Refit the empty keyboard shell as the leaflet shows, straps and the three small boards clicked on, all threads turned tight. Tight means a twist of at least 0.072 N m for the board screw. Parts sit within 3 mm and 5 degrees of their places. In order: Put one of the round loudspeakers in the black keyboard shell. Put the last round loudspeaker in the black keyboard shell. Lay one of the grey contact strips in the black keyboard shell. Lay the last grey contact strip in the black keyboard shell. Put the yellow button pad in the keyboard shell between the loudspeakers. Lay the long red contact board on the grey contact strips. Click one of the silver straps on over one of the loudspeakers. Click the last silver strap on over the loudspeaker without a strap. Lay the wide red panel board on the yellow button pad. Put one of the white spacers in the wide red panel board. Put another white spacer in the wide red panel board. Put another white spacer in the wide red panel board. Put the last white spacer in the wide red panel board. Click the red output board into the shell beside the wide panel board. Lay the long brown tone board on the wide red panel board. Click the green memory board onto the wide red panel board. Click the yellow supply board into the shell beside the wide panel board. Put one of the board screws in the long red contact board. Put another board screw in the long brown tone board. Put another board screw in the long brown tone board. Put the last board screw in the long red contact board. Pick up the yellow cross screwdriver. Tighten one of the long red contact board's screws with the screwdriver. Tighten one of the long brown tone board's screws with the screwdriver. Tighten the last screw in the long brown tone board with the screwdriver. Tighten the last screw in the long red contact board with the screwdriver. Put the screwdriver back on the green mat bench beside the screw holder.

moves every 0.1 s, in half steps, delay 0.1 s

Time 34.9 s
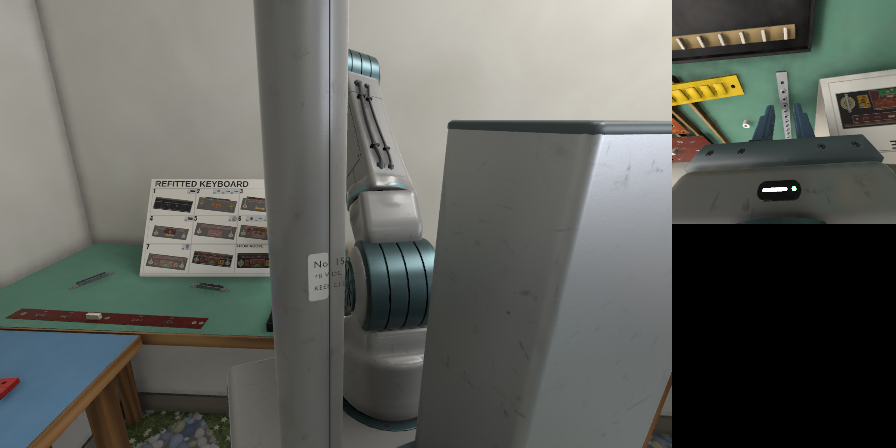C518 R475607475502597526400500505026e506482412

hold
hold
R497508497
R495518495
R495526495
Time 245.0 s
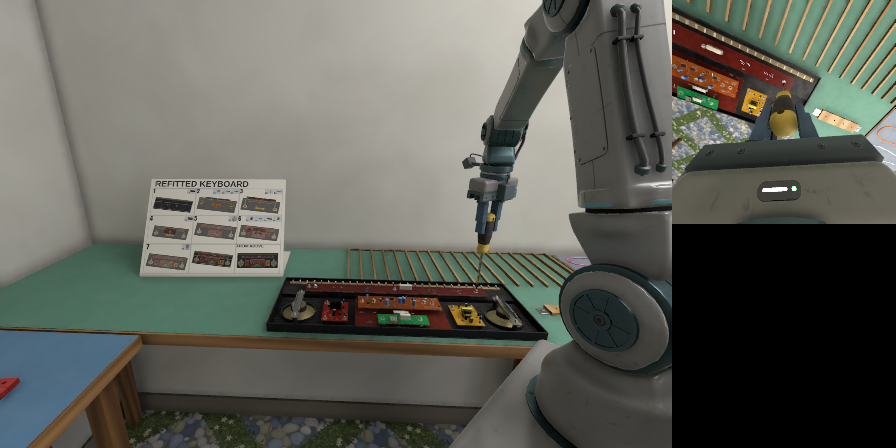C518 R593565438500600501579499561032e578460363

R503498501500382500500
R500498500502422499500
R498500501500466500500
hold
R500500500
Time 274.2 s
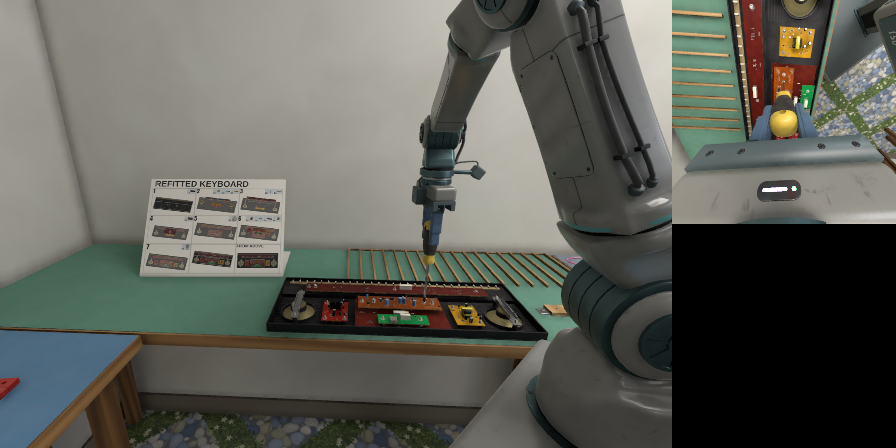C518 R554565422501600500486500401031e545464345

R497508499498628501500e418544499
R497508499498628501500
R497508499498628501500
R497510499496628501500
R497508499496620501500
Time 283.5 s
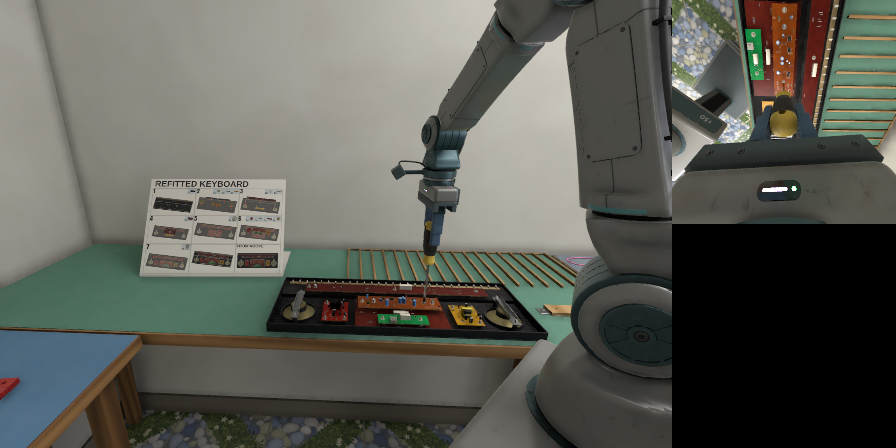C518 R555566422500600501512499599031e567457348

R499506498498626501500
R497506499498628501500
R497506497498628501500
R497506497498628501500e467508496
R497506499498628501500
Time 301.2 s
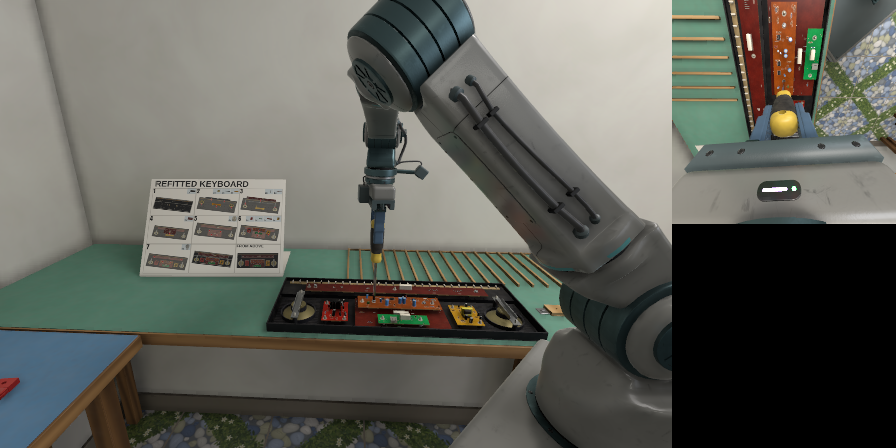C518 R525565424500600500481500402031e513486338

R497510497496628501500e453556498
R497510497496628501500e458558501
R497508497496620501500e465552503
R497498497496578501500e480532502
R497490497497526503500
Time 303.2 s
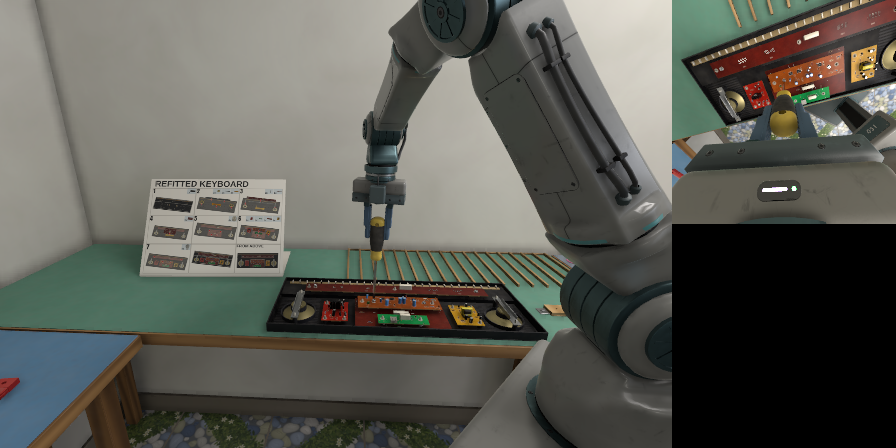C518 R524564423501600500600499495031e538467344

R504500499500374500500
R503498503503374501500
R503498501503374501500
R501498502502374499500e531490513
R501500502502374499500
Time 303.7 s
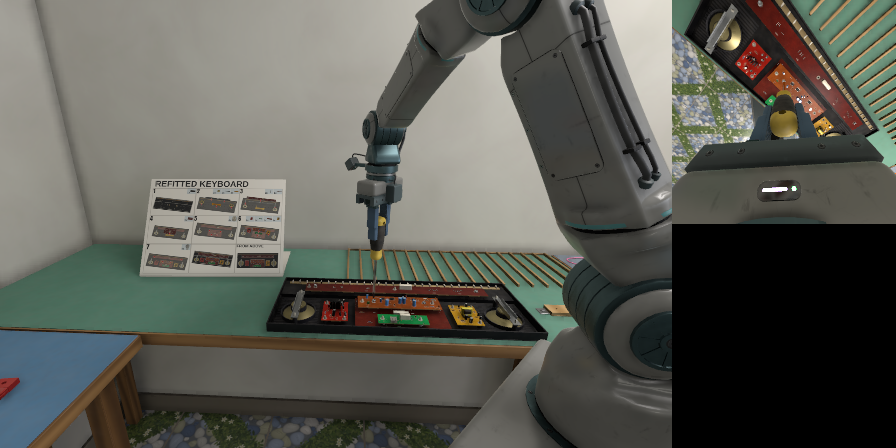C518 R525564423500600500550500587031e549463348

R501500502502374499500
R503498501500384500500
R501498502500424500500
R498500501500468500500
hold
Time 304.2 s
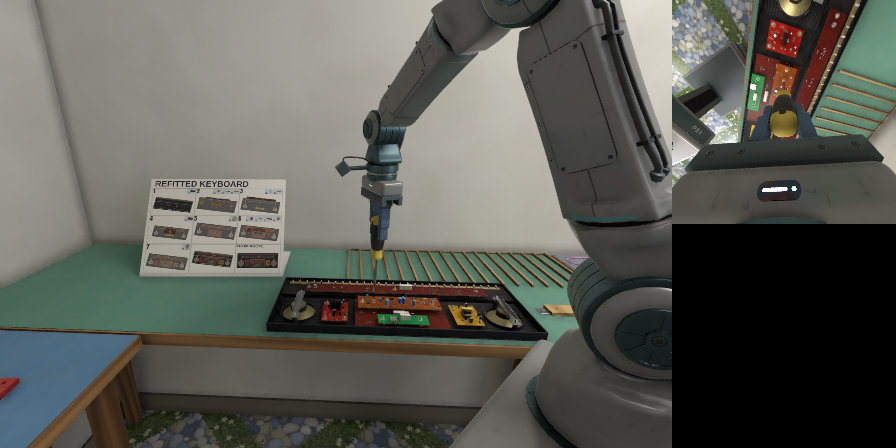C518 R525564424500600501465499594031e554462351

hold
R502498499500500500500
R502504499
R502514499
R500518500500526500500e481506500
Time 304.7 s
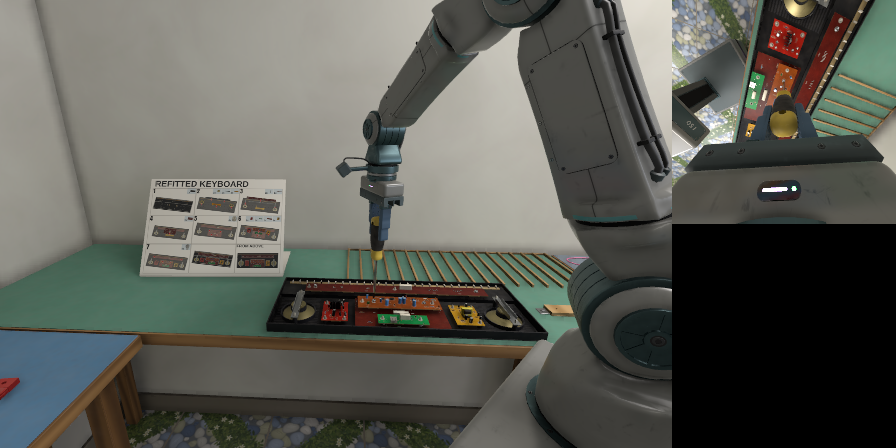C518 R525565423500600501464500593031e553462351

R500512500500572500500e472508492
R497504499500610500500
R497506499499624498500
R497506499497626499500
R499506498498628501500e462514485
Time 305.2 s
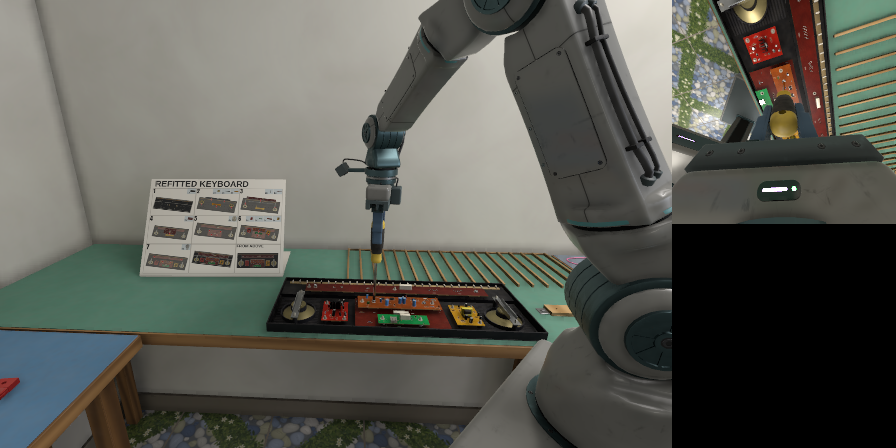C518 R525566423501600500546500589031e547464349

R499506496498628501500
R497506497497628499500
R495506497497628499500e450524482
R497506499497628499500
R497506499497628499500
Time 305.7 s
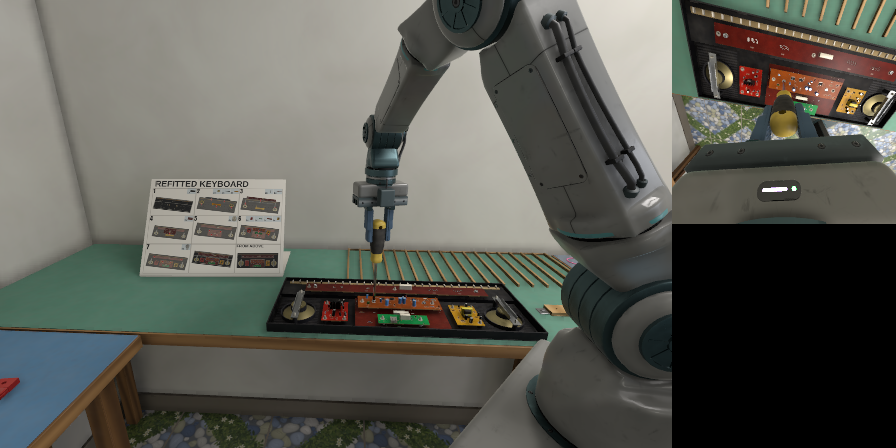C518 R525565423500600500600500500031e536468344

R497506499497628499500e443534484
R497506499496628499500
R496506499497628499500e436544484
R497506499497628499500
R497506499496628499500e439552488
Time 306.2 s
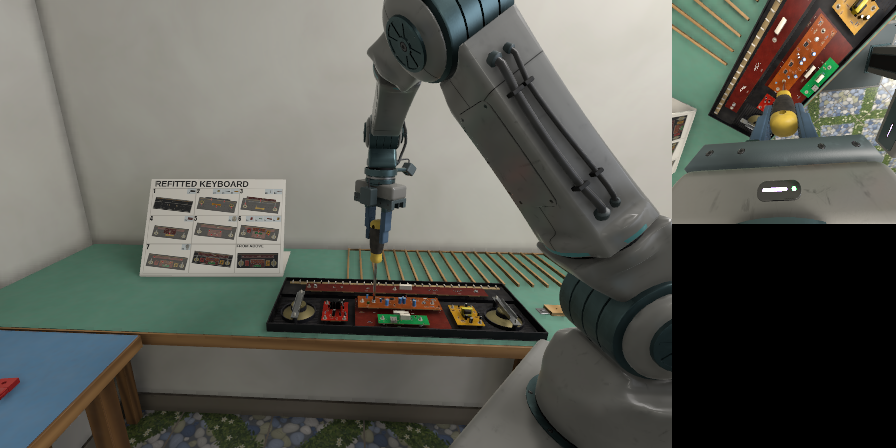C518 R524565424500600500545500411031e523477340

R497506499496626499500
R497508499496626499500
R497508497496628499500e448556493
R499508496496628501500e448560495
R497508497496628501500
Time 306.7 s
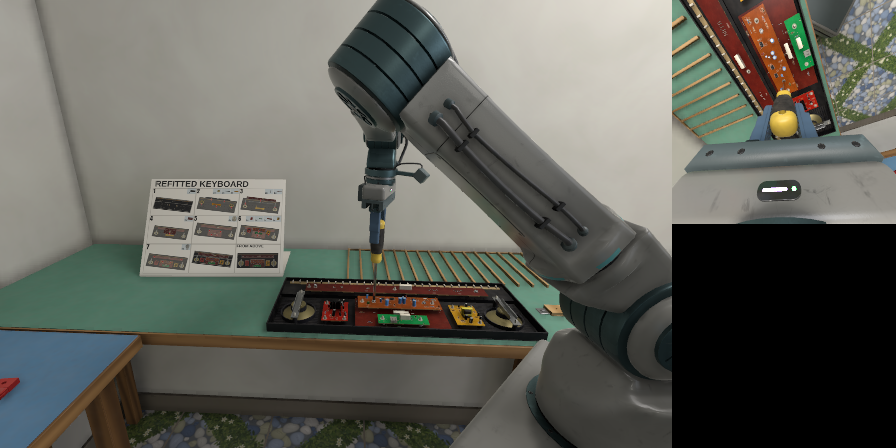C518 R525565424499600501442501419031e510490338

R497508497496628501500
R497502497496602501500
R497492497496554501500
R497486497497490503500e505492503
R497486497497430503500
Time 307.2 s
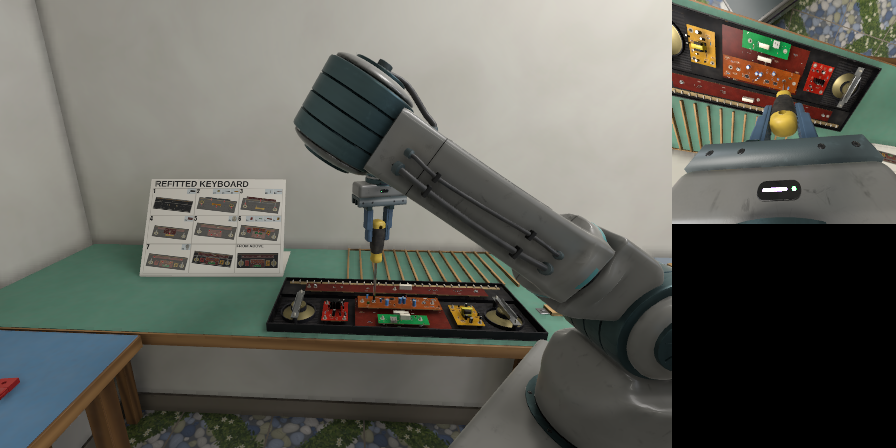C518 R524564424500600501405500468031e505498337

R500494500499392503500
R500498500501376502500
R499500498503374501500e544446501
R499498498503374501500
R499500498503374501500
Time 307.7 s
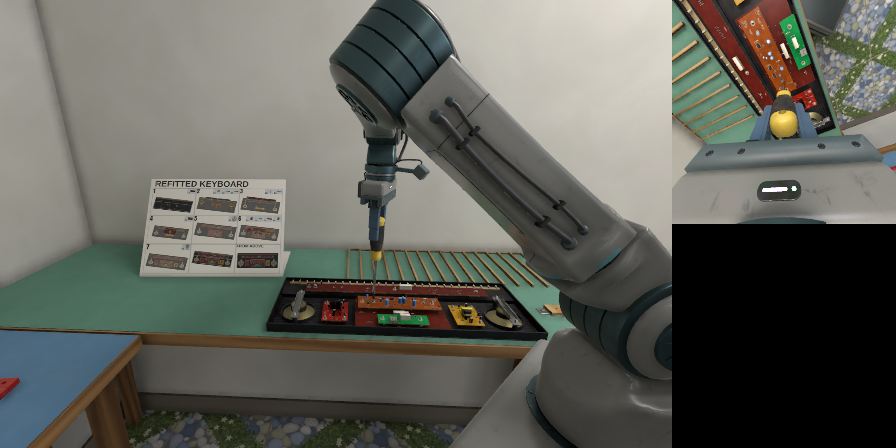C518 R524564423499600499478499403031e515484338

R500498500503374501500e553452509
R502498499503374501500
R501498497503374501500
R502498499501374502500e555460514
R504498499500374500500
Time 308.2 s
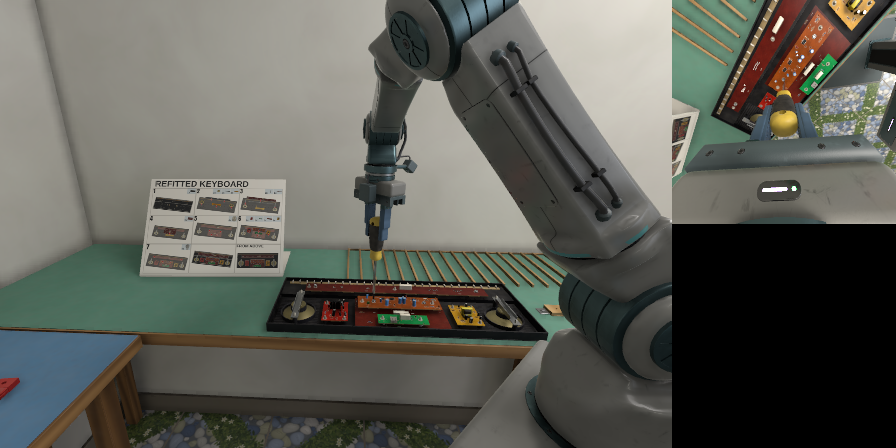C518 R524563423499600499577500436031e529473341

R502500499502374499500
R502498499503376501500
R504498501503376501500e547474517
R503498501502374499500
R502500499502374499500
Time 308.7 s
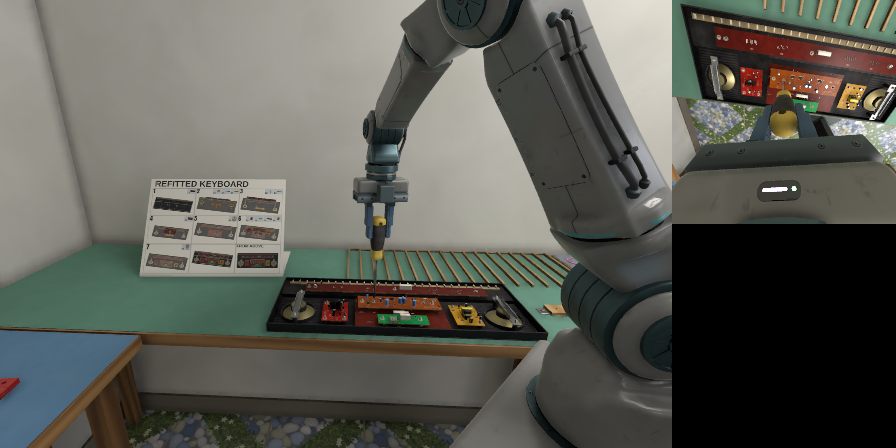C518 R525564423501600500592500538031e542466345

R503500501500374500500
R503498501500374500500e532488515
R501498502502374499500
R501498502503374501500
R501500504503374501500
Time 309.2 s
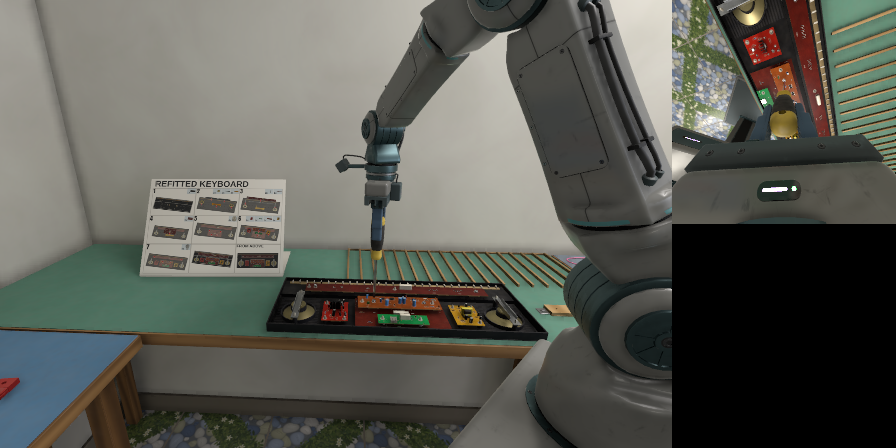C518 R525564423501600501508499600031e551462349

R501500502500400500500
R500500500500448500500
R500498500500484500500
hold
hold
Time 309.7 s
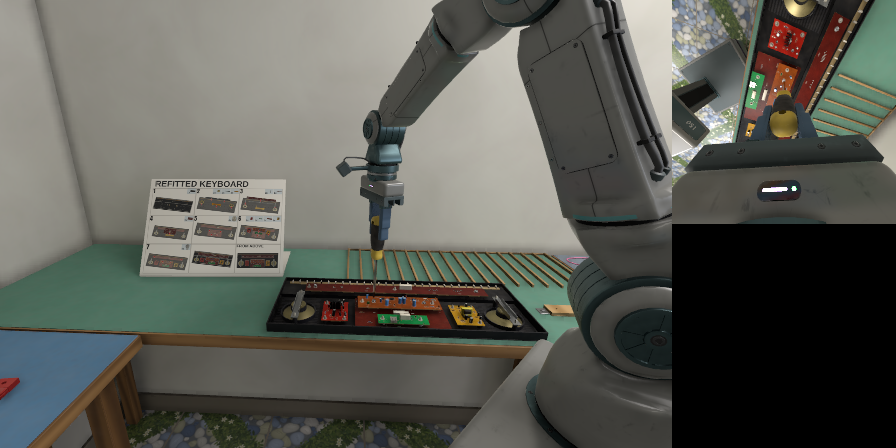C518 R525563424500600501463499593031e554462351

R499510498
R499520498500510500500
R499518498499550498500e474510498
R497508499499594498500e467510489
R497504499500620500500e464512486
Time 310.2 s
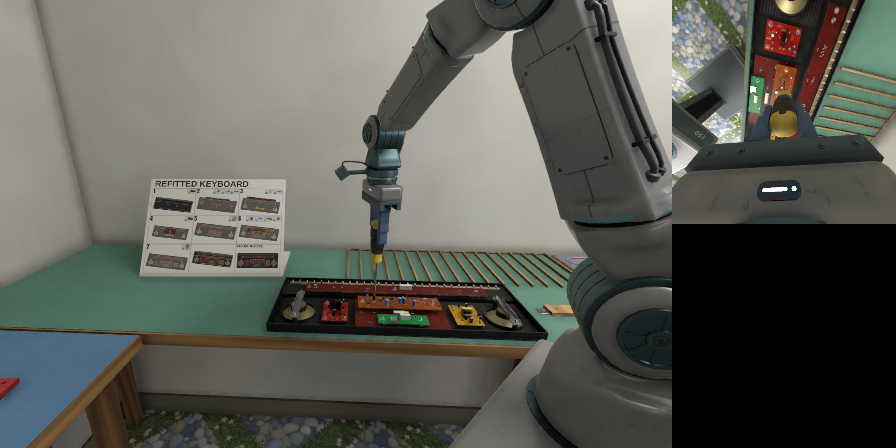C518 R525566423501600501494500600031e550463350

R499506498498626501500
R499506498498628501500
R497506497497628499500e462516485
R497506497497628499500
R497506497497628499500e451522484
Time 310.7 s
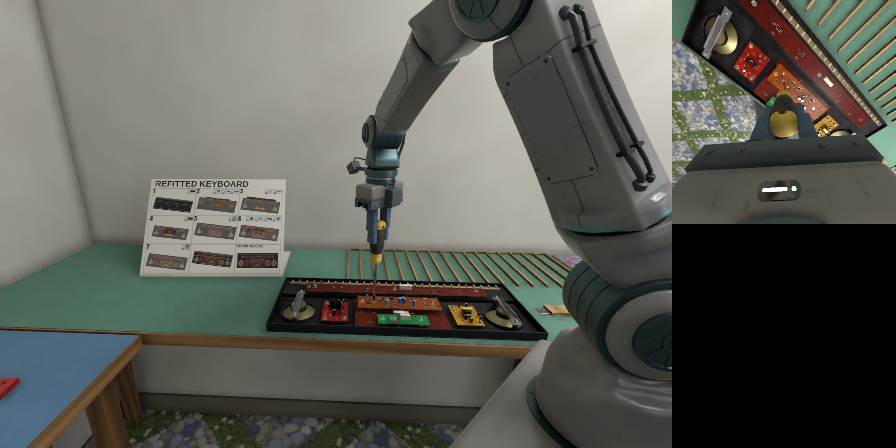C518 R525566423501600500586499552031e542466346

R497506499498628501500
R497506499498628501500e445530484
R496508499496628499500
R495508497496626499500
R495508497497626499500e442540483
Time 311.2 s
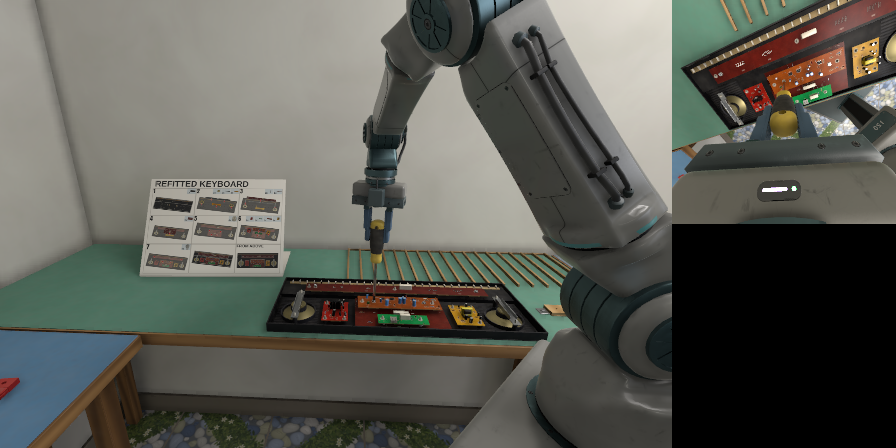C518 R524566424500600499585499448031e529473342

R497508497498628501500e440546483
R497508499496628501500e439550488
R497508499496628501500e443552491
R497508499496628501500e445554492
R497508497496628499500e448556493
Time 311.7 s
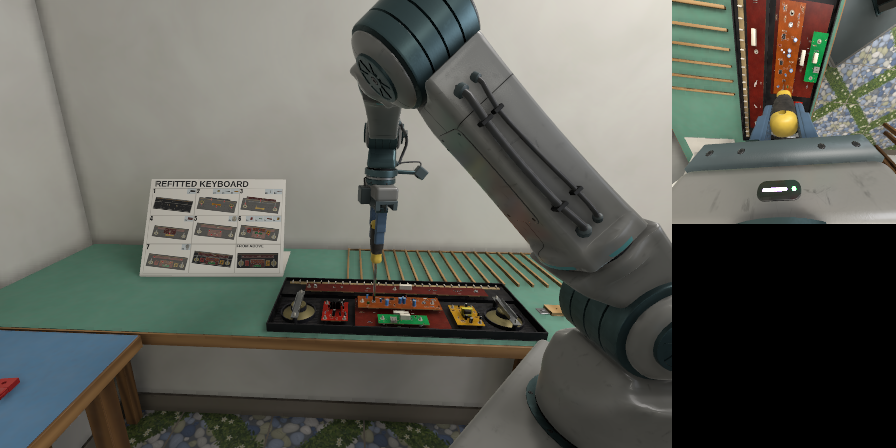C518 R524566424499600501492501400031e516484338

R497508499496628501500e451556497
R497508499496628501500e454558500
R497510497496628501500e457558503
R497508497496618501500e463554503
R497498497496578501500e478532505
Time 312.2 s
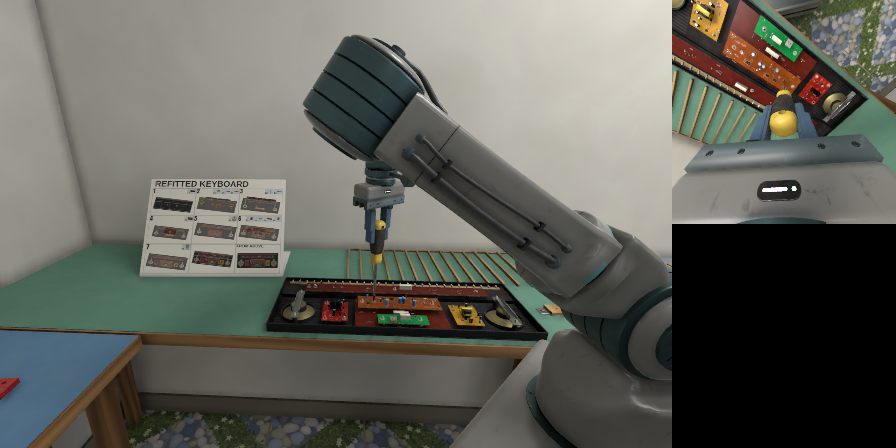C518 R525565424500600503408501460031e504498337

R497490497497526503500
R497488497497458503500
R499492496497408503500
R500496500501380502500e540446502
R498498501503376501500
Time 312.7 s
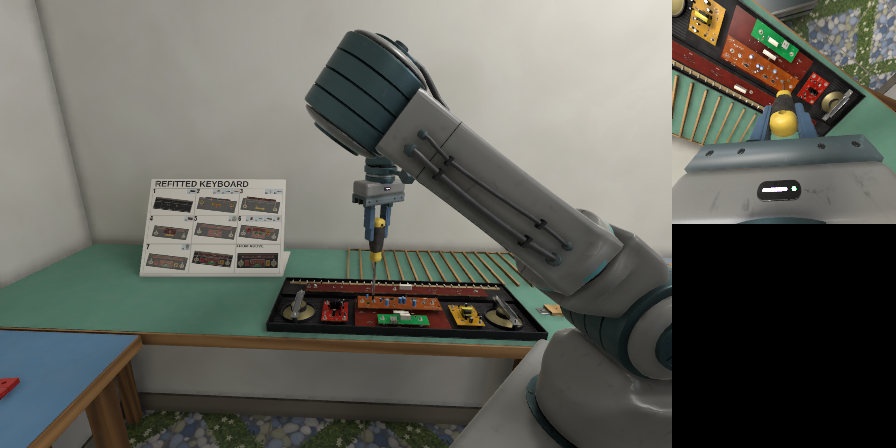C518 R524564424499600500430499428031e509491337

R499498498503374501500
R499498498503374501500
R501498497501374502500e549450510
R501498497502374499500
R502500499502374499500
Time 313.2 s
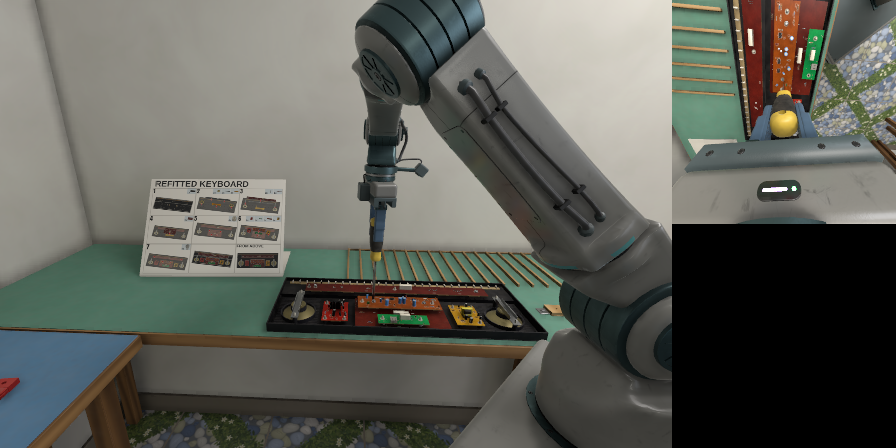C518 R524564423499600499531500405031e521478339

R502500499502374499500
R502498499501374502500e553462517
R502498499501374502500
R504498499500374500500
R504498499502376499500
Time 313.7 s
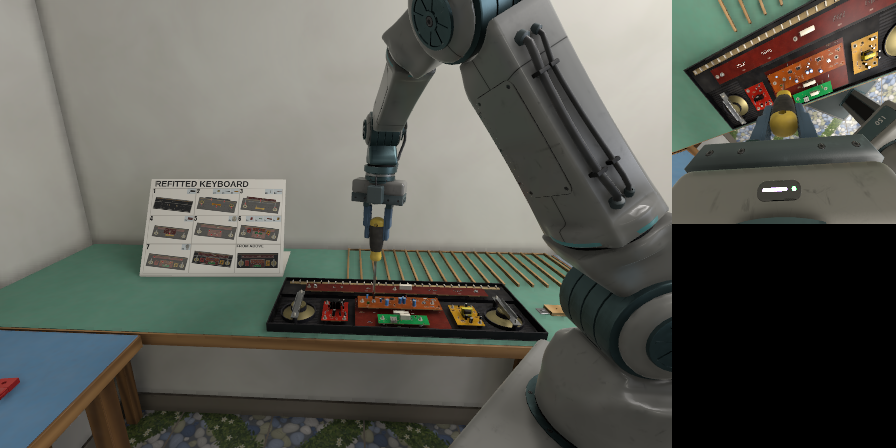C518 R524564423500600499599500485031e535469343

R502498499502376499500e545478515
R503498501503374501500
R503500503500374500500
R503498501500374500500
R501498502502374499500e531490511
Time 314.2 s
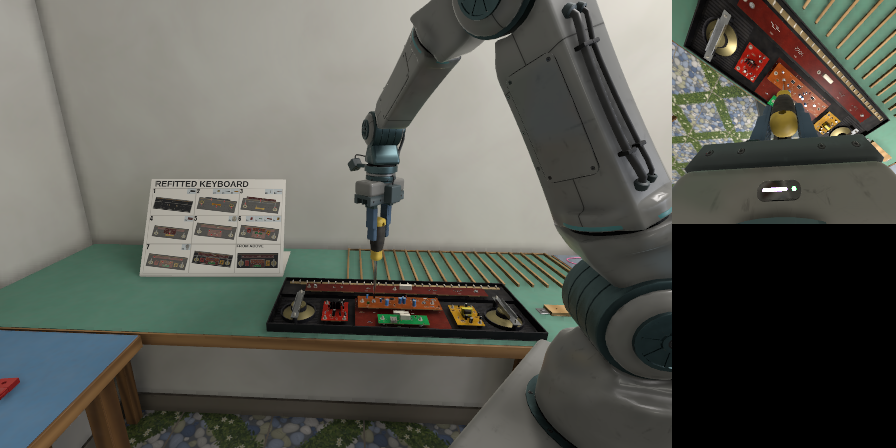C518 R525564423501600499559500581031e546464348

R501498502503374501500
R503500501502374499500
R501500502500382500500
R501500502500424500500
R500498500500468500500
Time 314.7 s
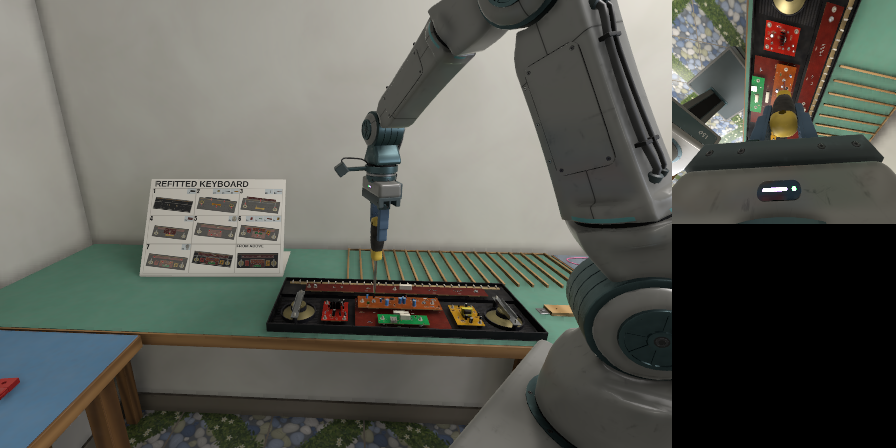C518 R525564424501600501466500594031e553462351

hold
hold
R500500500
R501506502
R501516502
R500520500500526500500
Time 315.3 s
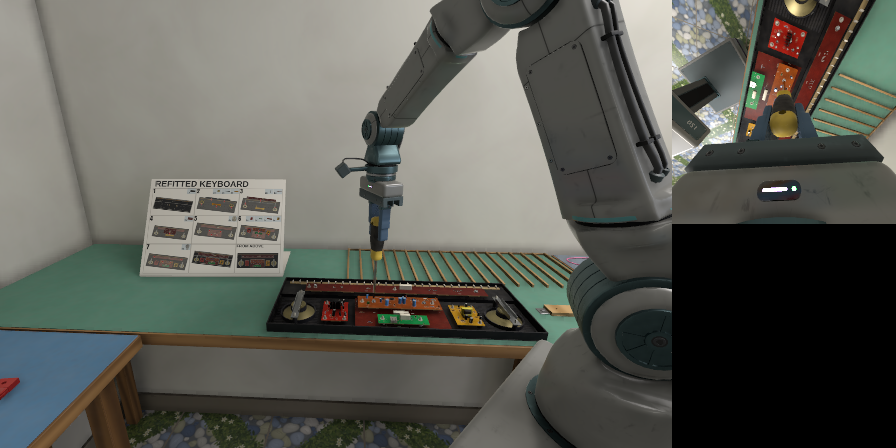C518 R525565424501600501464500593031e553462351

R499512498500572500500e473508494
R499506498500610500500e467510487
R497506499498624501500
R497506499498626501500
R497506497498628501500e460516485
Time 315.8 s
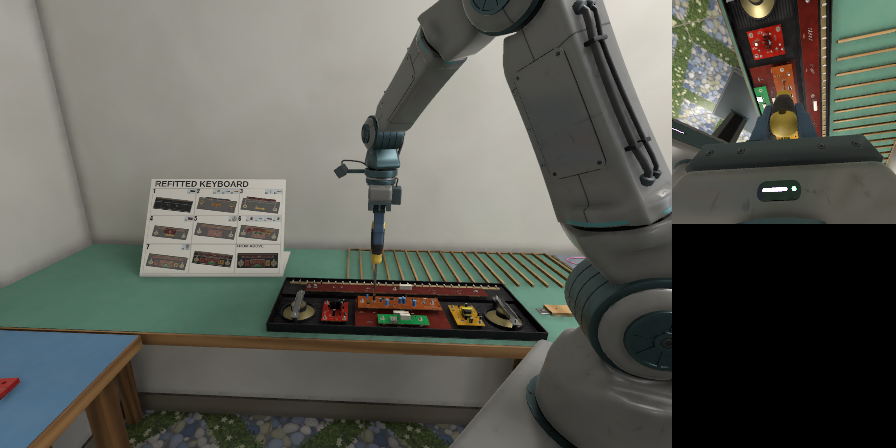C518 R525566423501600500536500593031e546464349

R495506497500628500500
R495506497497628499500
R496506499498628501500e453522483
R497506499498628501500
R495506497498628501500
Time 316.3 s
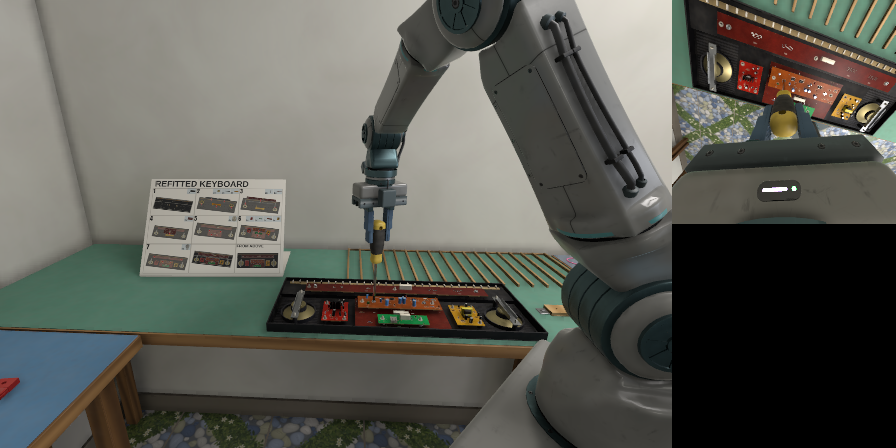C518 R525566423500600499599500510031e535469344

R496508499498628501500e444534482
R496508499498628501500e440540483
R496508499497626499500e440544483
R496508499497626499500e443546486
R498508501496628501500e442550489
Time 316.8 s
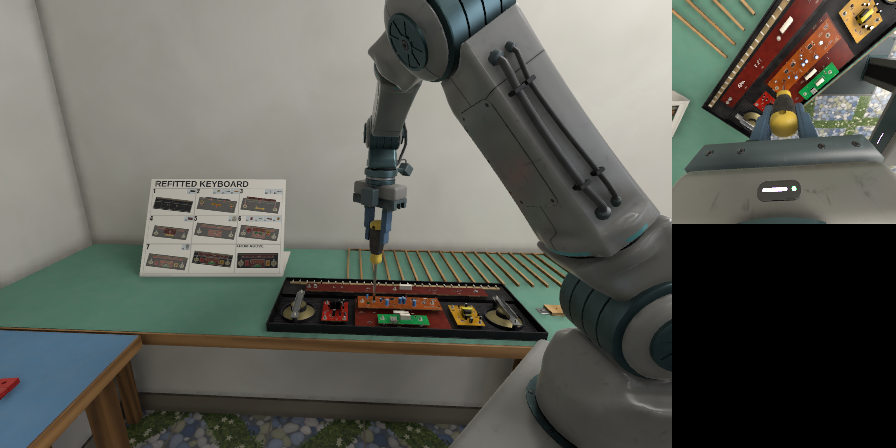C518 R524566424499600500555500417031e522478340

R497508499496628501500e443552491
R497508499496628501500e445556490
R497508499496628499500
R497508499496628499500
R497508499496626501500
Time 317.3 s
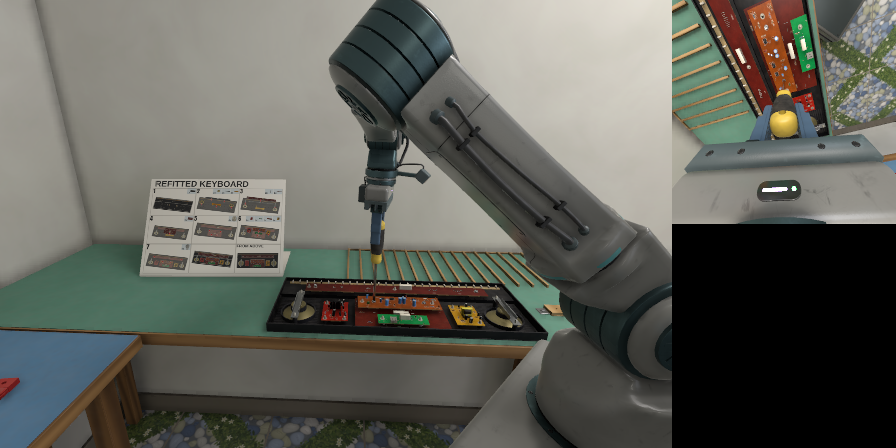C518 R525566424499600502451501413031e509491338

R497508497496626501500e458560499
R497502497496602501500
R497492497496556501500
R497486497497494503500
R497488497497434503500
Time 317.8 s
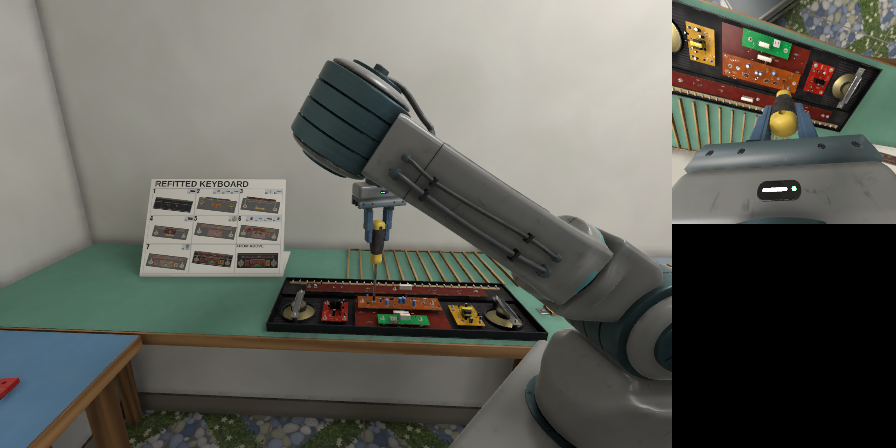C518 R525565424500600502404501473031e504498337

R498496501501398502500e532452501
R498498501503386501500
R499498498503384501500
R501498497503384501500e543450503
R501500497503384501500
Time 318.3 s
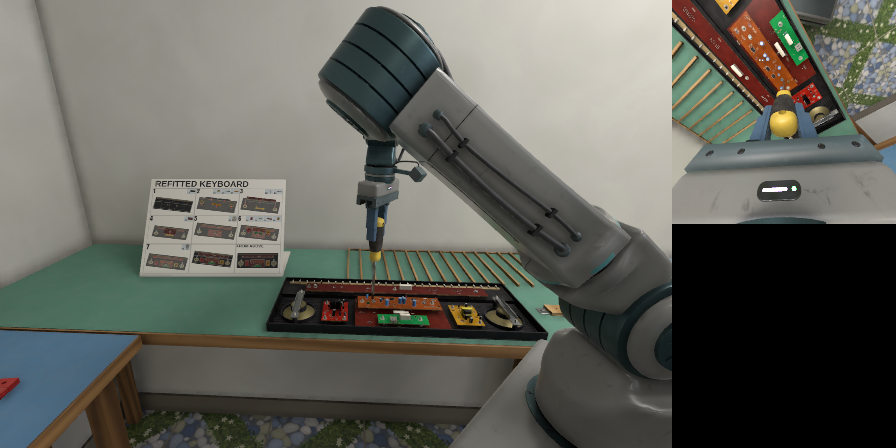C518 R524564424498600500460500408031e514486338

R499500498502384499500
R500498500502382499500
R502498499500382500500e550458514
R502498499501384502500
R501498497501384502500
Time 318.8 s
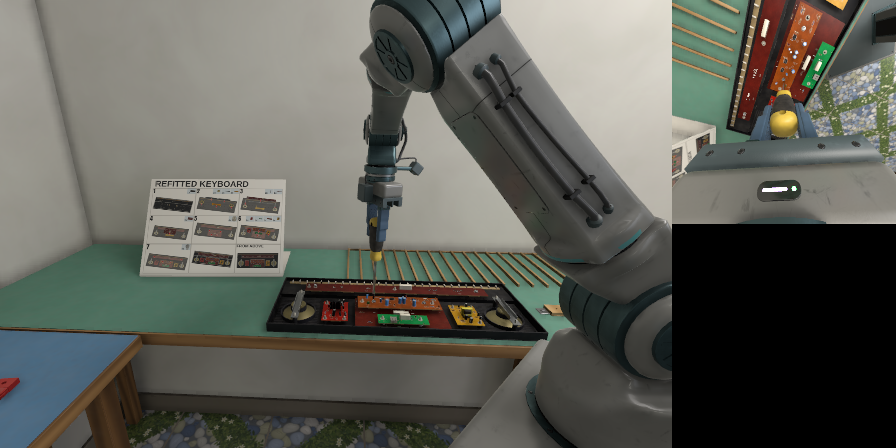C518 R524564423499600499557499418031e526475341

R502498499503384501500e548468514
R504498499502384499500
R502500499502384499500
R503498501502384499500
R503498501500408500500e531484511
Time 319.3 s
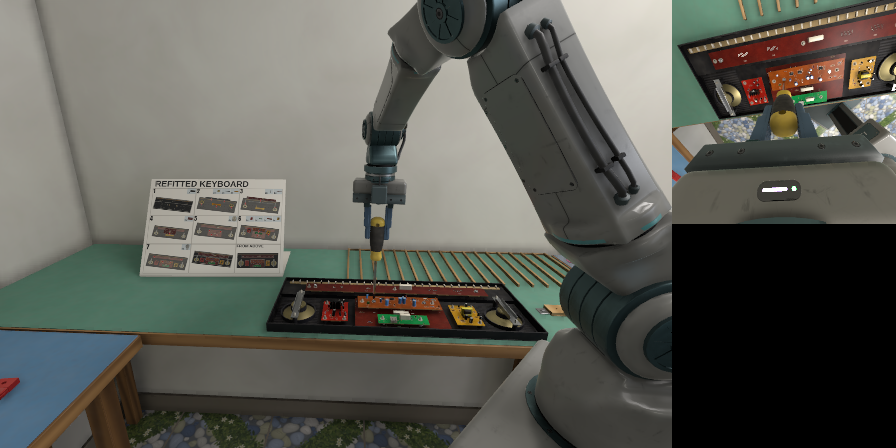C518 R524564423500600499600500505031e539467345

R500498500500450500500
hold
hold
R502500499
R502502499
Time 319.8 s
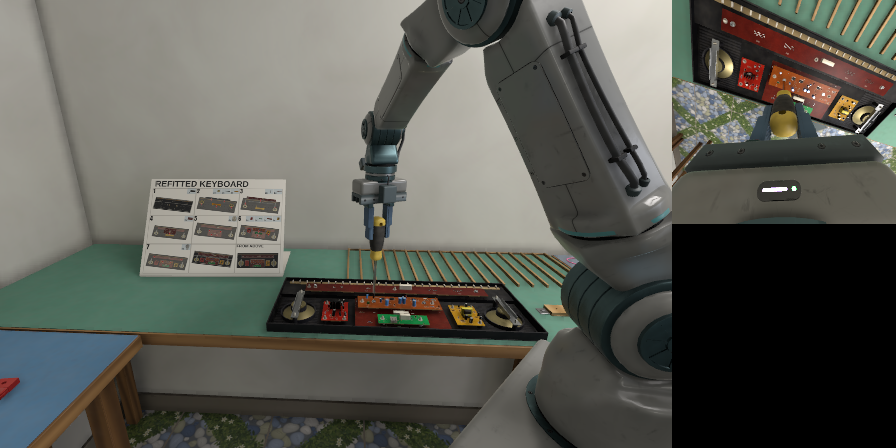C518 R525564423501600499593500536031e540466345

R503510501
R503518503500506500500
R501516502498538501500
R500508500498570501500
R498504501499582498500e462520487
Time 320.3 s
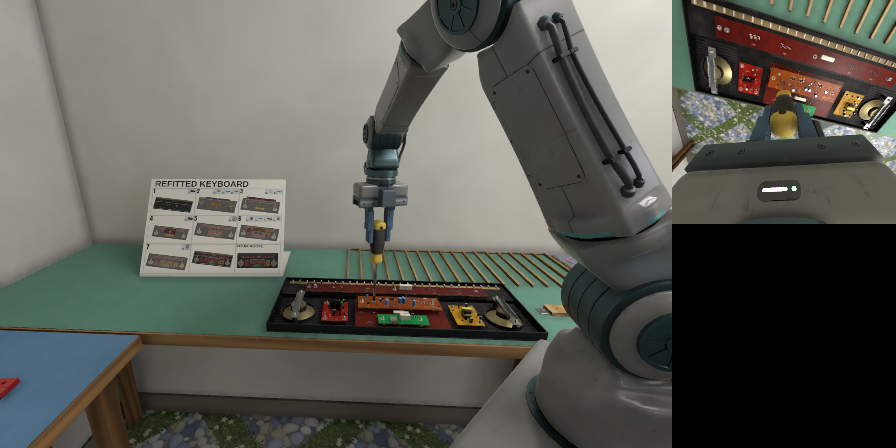C518 R525566423500600498599501514031e538468346

R497504499499580498500
R497506499499578498500
R497506499500578500500
R498506501498578501500e463524490
R498506501497572499500
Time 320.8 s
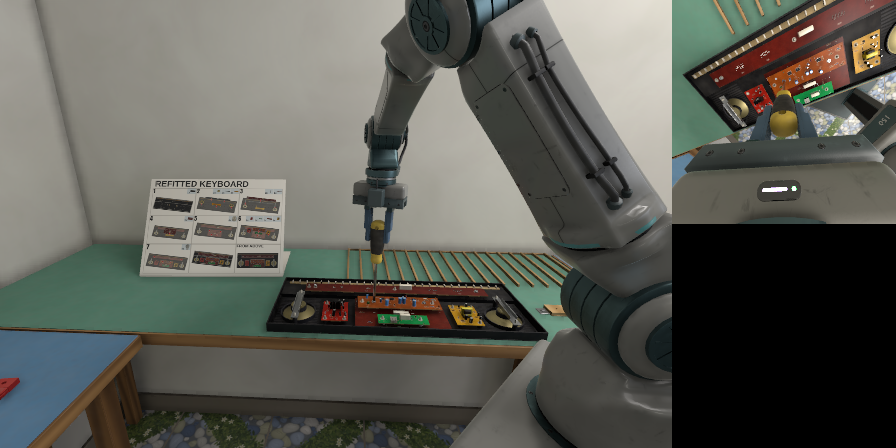C518 R525566424499600499586500449031e530472343

R497506499500548500500
R497506499500522500500
hold
hold
hold
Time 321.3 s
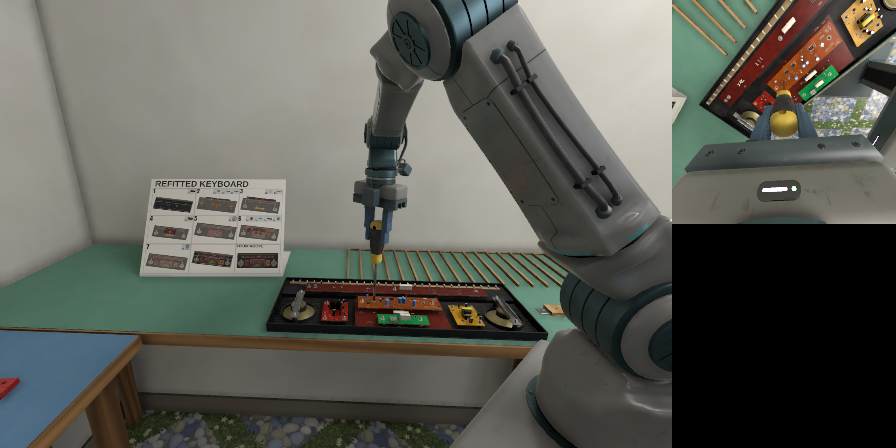C518 R525566424499600499574500433031e527474342

R499502498500496500500
R500496500500488500500
R500478500
R498460501501488502500
R487460506500456500500
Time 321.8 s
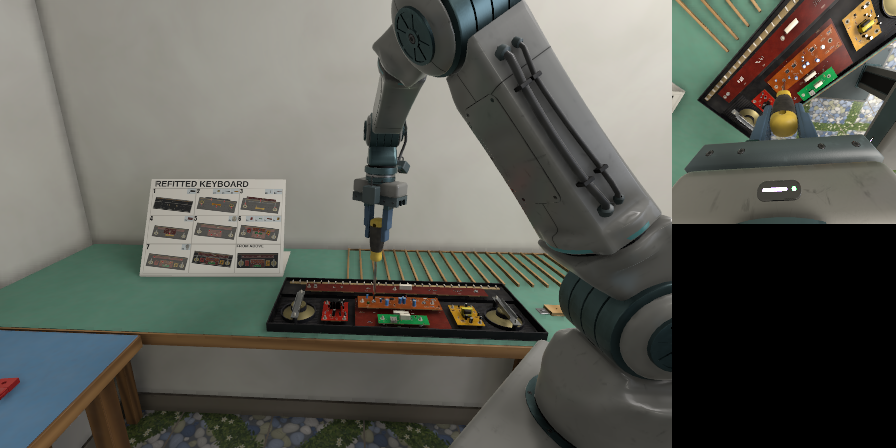C518 R524562424499600499579500438031e529472341

R475470514500416500500e524486518
R467484521500392500500e521490527
R463490522501388502500e518494530
R465494522503388501500e516496531
R465496523503386501500e511498530
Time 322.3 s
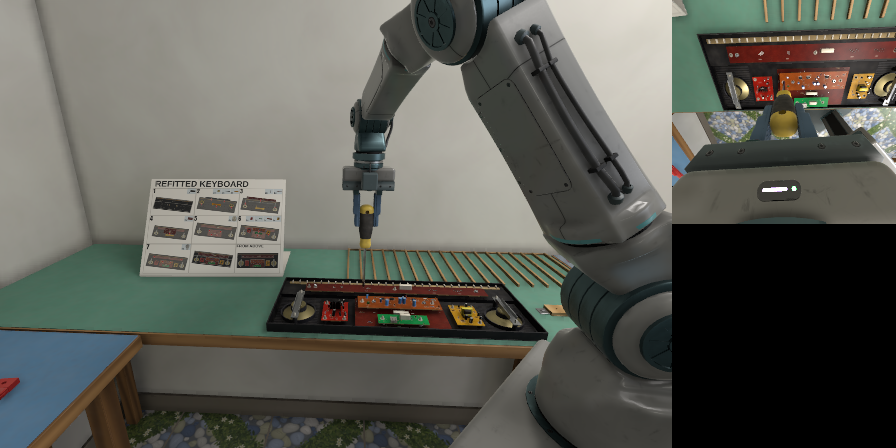C518 R516558428500600498598500519031e534470347

R465496523502386499500
R463498522502386499500
R463500522502386499500
R464498524503386501500
R464498524501386502500e499512532
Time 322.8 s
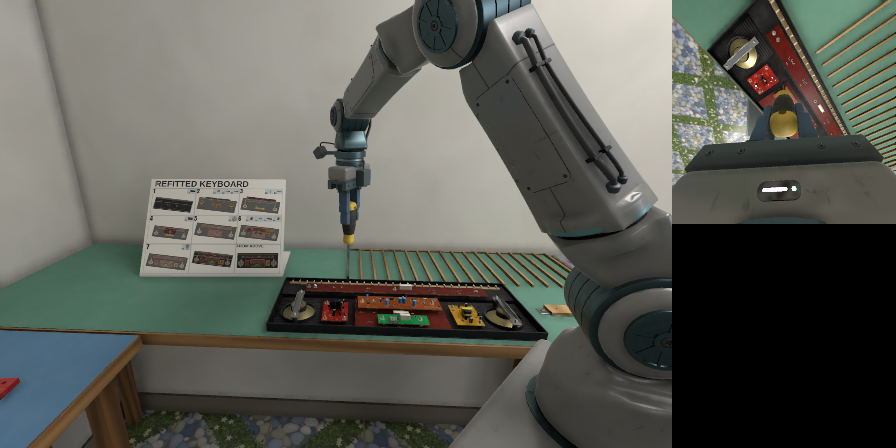C518 R507558434502600500538500593031e537471355

R462500525500386500500
R461504523502386499500
R462504525502386499500
R464504524502386499500
R462504525502384499500
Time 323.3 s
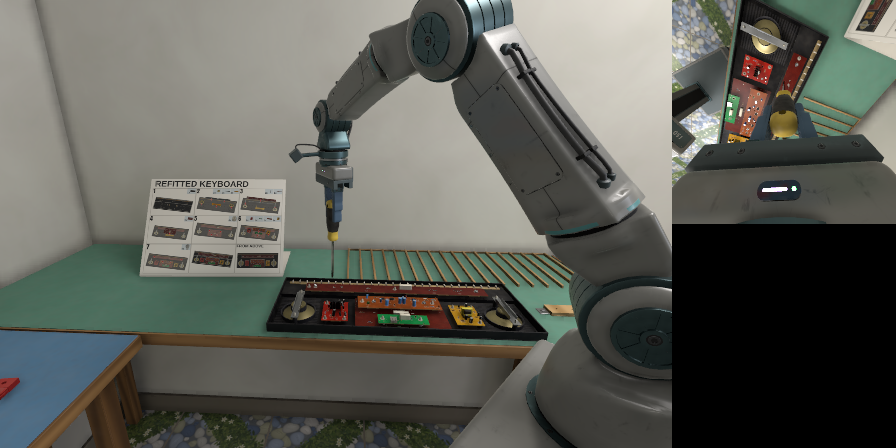C518 R498559440502600501443500582031e536474364

R461510523500384500500e496520535
R461514523500390500500e492522534
R468520518500412500500e493520530
R479520513503436501500e496514522
R489514505501466502500
